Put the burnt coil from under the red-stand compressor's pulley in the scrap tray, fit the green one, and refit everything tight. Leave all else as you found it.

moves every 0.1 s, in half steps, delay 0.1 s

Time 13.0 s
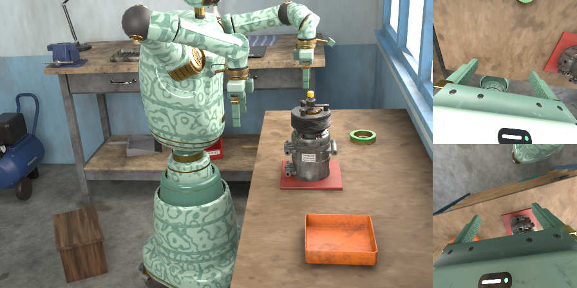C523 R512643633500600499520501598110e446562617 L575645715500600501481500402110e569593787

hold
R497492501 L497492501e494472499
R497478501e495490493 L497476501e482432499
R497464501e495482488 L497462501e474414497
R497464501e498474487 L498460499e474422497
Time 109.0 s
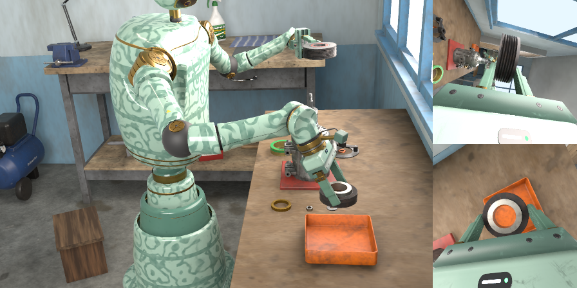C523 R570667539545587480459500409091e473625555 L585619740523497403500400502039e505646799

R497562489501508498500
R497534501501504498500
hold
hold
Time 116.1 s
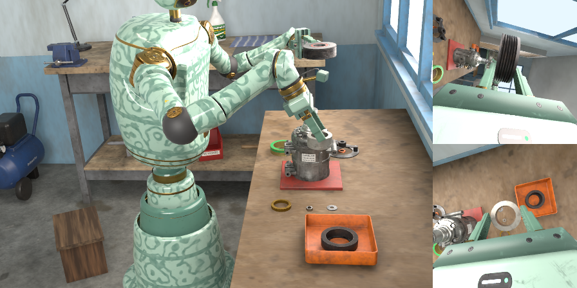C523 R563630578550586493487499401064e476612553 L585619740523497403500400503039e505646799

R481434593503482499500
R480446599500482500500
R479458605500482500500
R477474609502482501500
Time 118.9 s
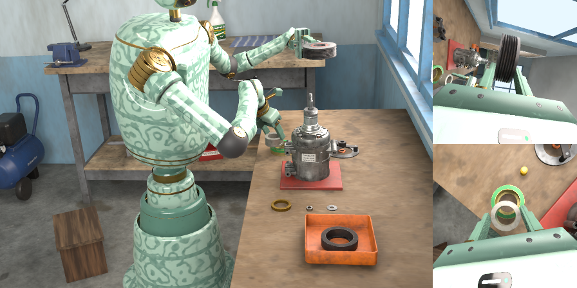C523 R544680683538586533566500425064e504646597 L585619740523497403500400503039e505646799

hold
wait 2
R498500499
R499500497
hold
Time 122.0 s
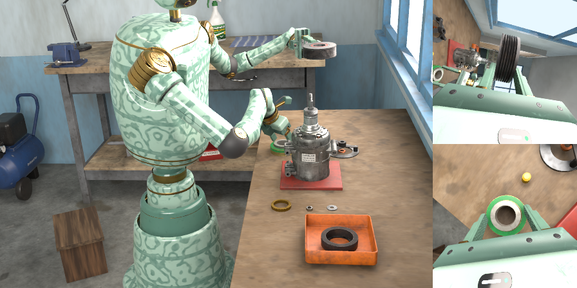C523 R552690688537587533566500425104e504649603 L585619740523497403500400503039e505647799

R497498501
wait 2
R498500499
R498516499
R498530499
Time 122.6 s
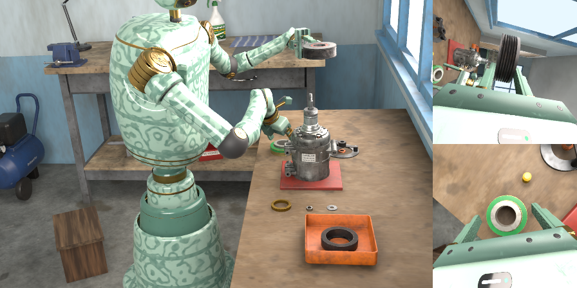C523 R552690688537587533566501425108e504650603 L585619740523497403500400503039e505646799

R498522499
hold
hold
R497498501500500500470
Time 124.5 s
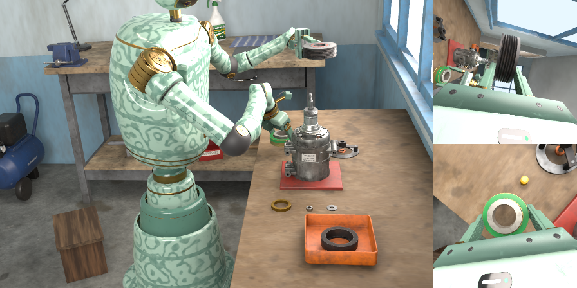C523 R552679687538587531563500422089e508644603 L585619740523497403500400503039e505647799

R506382485501514498500
R505384484499514497500
R505384484499512497500
R506384482500512500500
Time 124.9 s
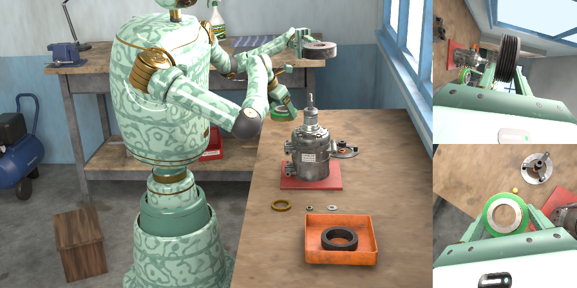C523 R553654684542587527555500416089e517628602 L585619740523497403500400503039e505647799

R507384481500514500500
R509386473499514497500e518410489
R510392462499514497500e507418479
R517412438500514500500e494434458
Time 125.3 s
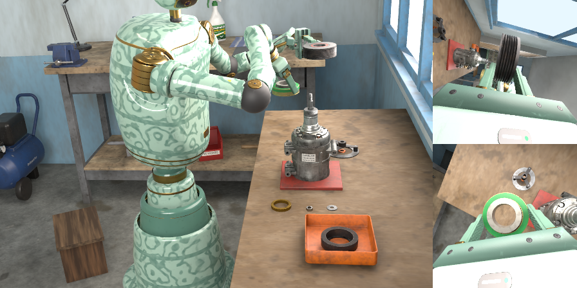C523 R555631679544587523546500411089e521608599 L585619740523497403500400503039e505646799

R526434415500514500500e481456441
R531460398501512498500
R532482392499512497500
R531494391498514499500
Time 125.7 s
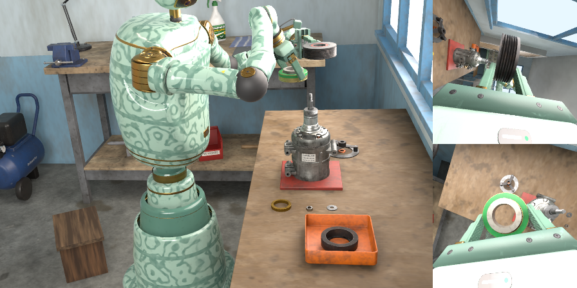C523 R560620660546587520538501407089e515604585 L585619740523497403500400503039e505646799

R531496393500514500500
R527498405500510500500
R521496424499508497500
R509494457
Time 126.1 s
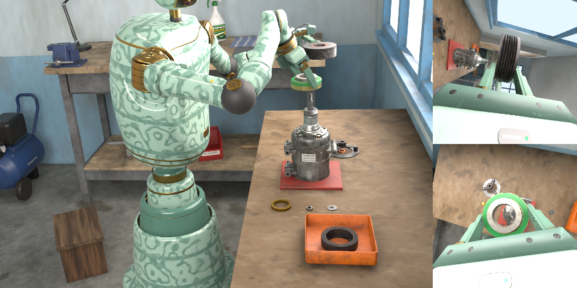C523 R567620639547587515530501405089e507607575 L585619740523497403500400503039e505646799

R501494487
R497494501500500500500
hold
hold
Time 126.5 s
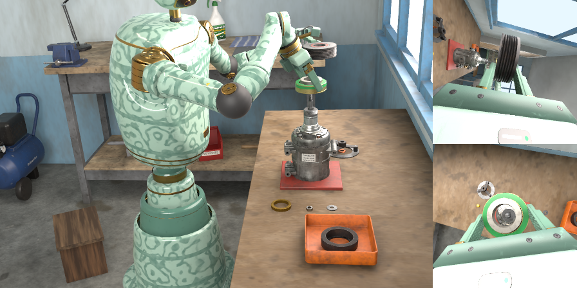C523 R568620635548587515529500404089e507607574 L585619740523497403500400503039e505646799

hold
hold
hold
R494542499
R493584496e483576497
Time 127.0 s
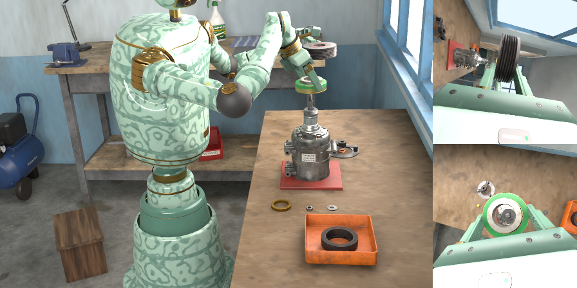C523 R568624635548587515529500404089e506610574 L585619740523497403500400503039e505646799

R493582496e481574501
R494560499e484550500
R495548501e486538501
R495550501e484538500
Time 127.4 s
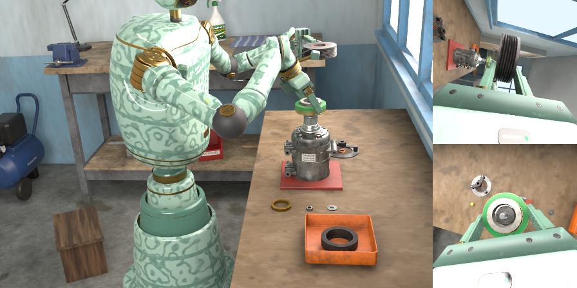C523 R568640635548587515529500404089e502624574 L585619740523497403500400503039e505647799

R496552500
R496554500
R496538500
R496520500
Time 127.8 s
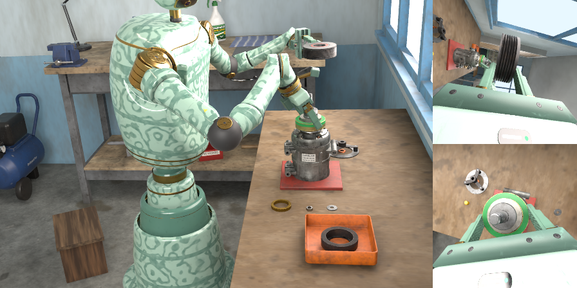C523 R568652635548587514529500404089e499631575 L585619740523497403500400503039e505646799

R496506500
hold
hold
R494500499
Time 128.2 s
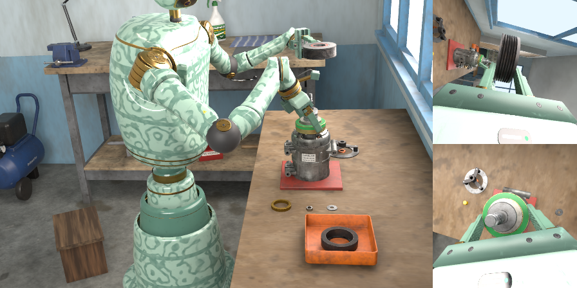C523 R568652635548587515529501404089e499632575 L585619740523497403500400503039e505646799

R496500500498500499517 L495492493
L489490459495504497500
R496490500 L480490422495508497500
R497452498 L477490399494510499500
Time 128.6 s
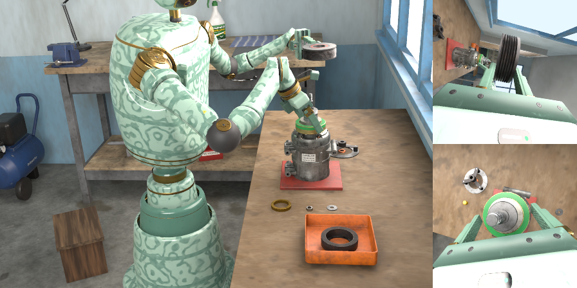C523 R567652635548587514528500404106e499631575 L583619731521498402499400502039e506648797

R498412499 L475490391494512499500
R498394499 L473490390495512497500
R498396499 L472490392495512497500e535518460
R498410496 L473490390494512499500e537520452
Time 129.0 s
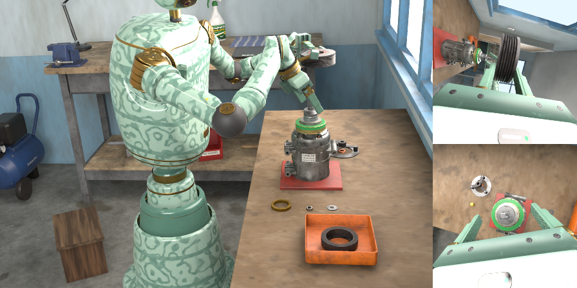C523 R567631635548587514529500404106e505616574 L578619707514498401499400502039e512651790

R493428492500500500468 L473490390494512499500e539520444
R477448464498500503500 L473490390494512499500e542520439
R458468432498502508500 L472490389494512499500e542520432
R447488412497502512500 L472490389494512499500e540518426
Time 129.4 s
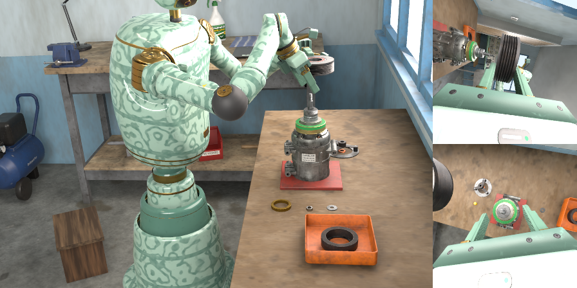C523 R563619627546588513528500404074e501606568 L573618683506498400500400502039e521654779

R441506406495502516500 L472488389494512499500e539514421
R442524409494502518500 L473490390494512499500e535514414
R444538413494502518500 L474490393494510499500e532510412
R450556423494502518500 L476490396494510499500e527508414
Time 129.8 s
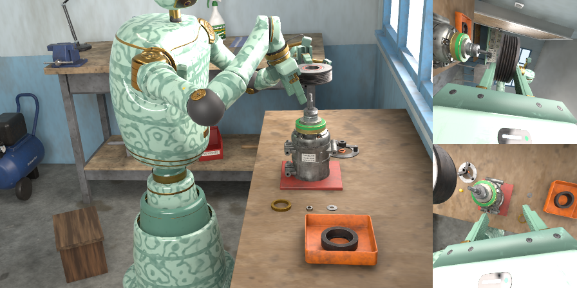C523 R550624607535593510526500404074e486606557 L568618659498498400500400502039e530656762

R458574437494502518500 L476490410494510499500e519504419
R467590453494502518500 L483490446e508504447
R474598469494502518500 Le500504477
R478602478495502516500 Le496506491
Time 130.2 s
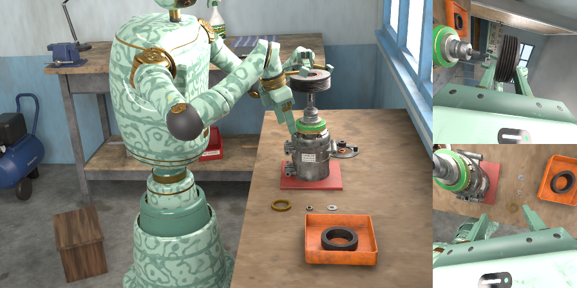C523 R543643596523597506525500403074e475614553 L565617647493498400500400502039e533655752

R480602479495502516500 Le497504494
R481602477495502516500 Le498504492
R480602479495502516500 L497492498e498504492
R482602483495502516500 Le498504492
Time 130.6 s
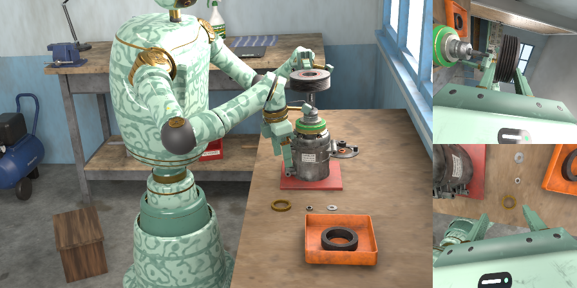C523 R539666591510599503524501403074e471623554 L565617647493498400500400502039e533655752

R486600488495502516500 Le495504493
R490586494496502511500 Le495506493
R494566499496500507500 Le495506493
R497536501498500503500 Le495506493
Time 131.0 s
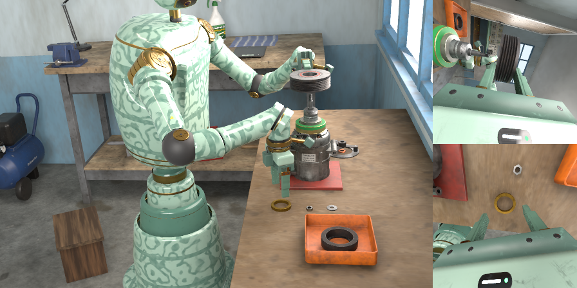C523 R537686589500600500523500403074e472631558 L565618647493498400500400502039e533656752

L497492501493500500500e495504493
Le495504493
Le497504494
Le497506494
Le497506494
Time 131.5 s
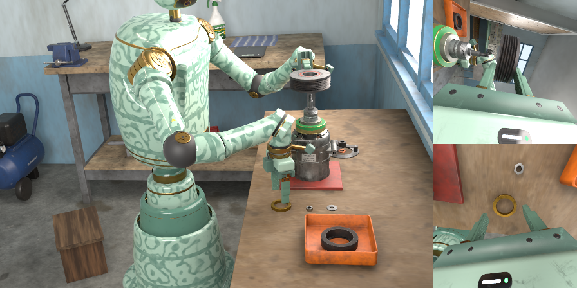C523 R537687589500600500523500403074e472632558 L565617647493497400500400503039e533656752

Le495504493
Le495504493
Le495504493
Le495506493
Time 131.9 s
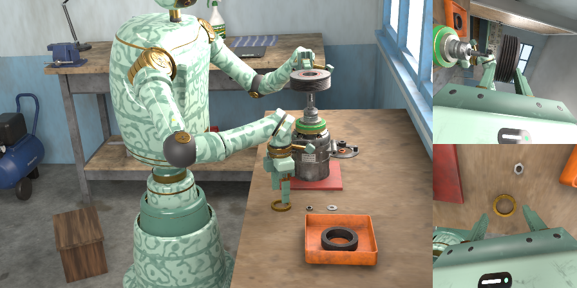C523 R537687589500600500523500403074e472632558 L565617647493497400500400503039e533655752

Le498506492
Le497506494
Le497504494
Le495504493
Le495504493
Le496506491
Le498506492
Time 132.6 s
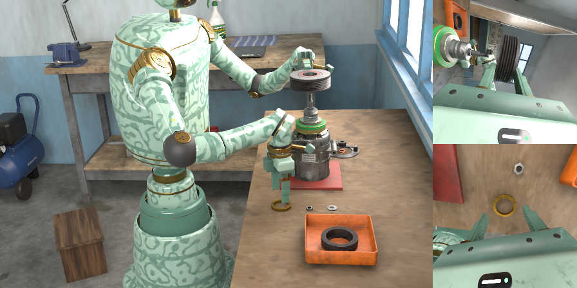C523 R537687589500600500523500403074e472632558 L565617647493497400500400503039e533655752

R497514501 L496510502e488514493
R499542502 L496542502495502501500e472526493
R499548502 L499562502e463532492
R500530500 L499560502e464530491
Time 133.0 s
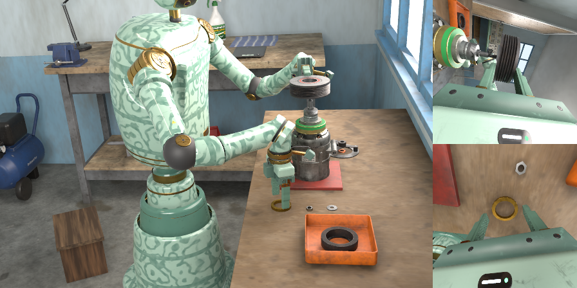C523 R538694589500600500523500403074e472635560 L565626647492497400501400503039e528659752

R498512499498502499472 L497552501e468526491
L496544500e471522490
L497542501e474520490
R499498502 L497542501e474520490
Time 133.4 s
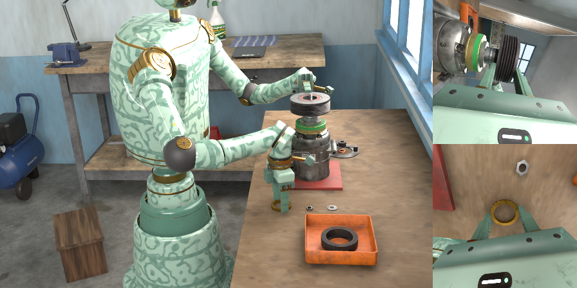C523 R537696589500600500522500402056e471636560 L565638647492497400501400503039e523664752

L497544501496500500500e475518491
L496542500500500500500e482512494
L496526500501500498500e490506497
Le494504494
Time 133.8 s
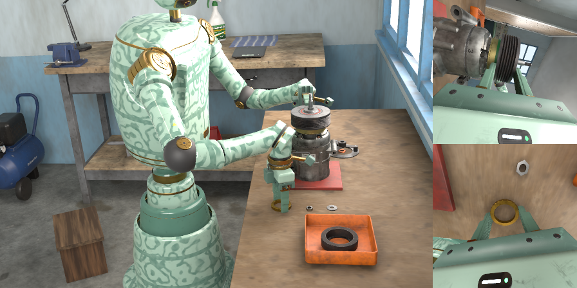C523 R538696589500600499522500402056e471636560 L565647647493499400500400501039e519666751

Le494504494
Le498502496
Le498502496
Le498502496
Le499502497
L497496501496500500500
L497494501497500501500
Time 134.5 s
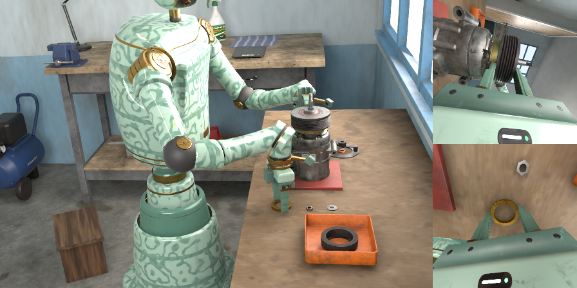C523 R537696589500600500522500402056e471636560 L565648647493498400500400502039e519666751

R500484500 L497496501504502500510
R500456500500498500500 L497496501504502500507
R501428503500496500500 L498498508
R504408509500492500500 L499498518498500499500
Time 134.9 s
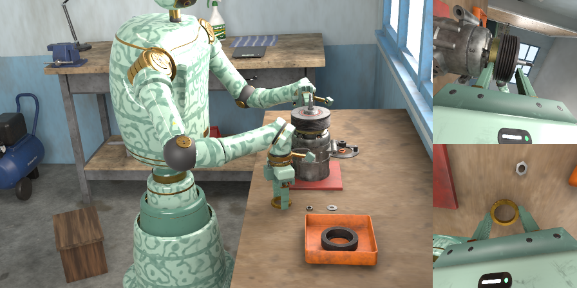C523 R538690589500600500523500403056e472632558 L565647647493501400500400499046e520665752

R508396514500490500500 L502498545
R511394518500488500500 L505498579
R512396523499488502500 L504498585
R513396526499488502500 L502498561
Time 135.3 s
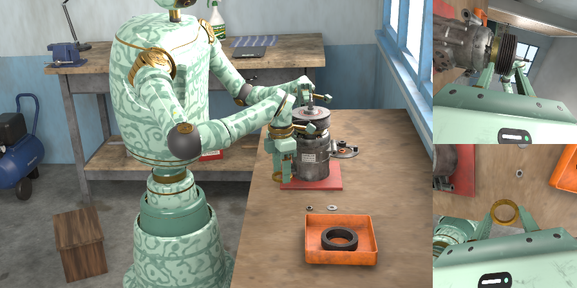C523 R540668593501600500530499405056e479622556 L566647659493500400500400500046e518664763

R515396522502488501500 L502504540509504501497
R515396522502488501500 L506508538526508499497
R516398525500490500500 L515512538538508490500
R517398531498490499500 L529518533541500480500
